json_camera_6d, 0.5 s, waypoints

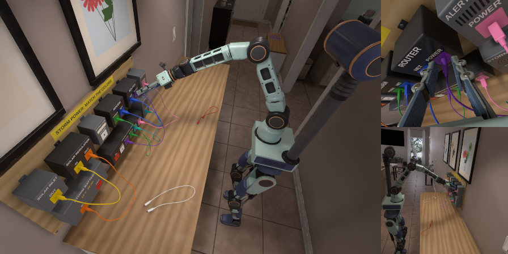R -266 -192 1030, -88 42 20, 14 -17 97, 30. Base. Camera 992, 7 -70 -71
{"arm": {"position": [-0.266, -0.192, 1.030], "rotation": [-0.443, -0.892, -0.092, 0.143, -0.171, 0.975], "gripper": 0.030}, "base": [0.000, 0.000, 0.000]}

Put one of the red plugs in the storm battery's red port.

{"arm": {"position": [-0.197, -0.201, 1.025], "rotation": [-0.454, -0.882, -0.123, 0.111, -0.193, 0.975], "gripper": 0.030}, "base": [0.000, 0.000, 0.000]}
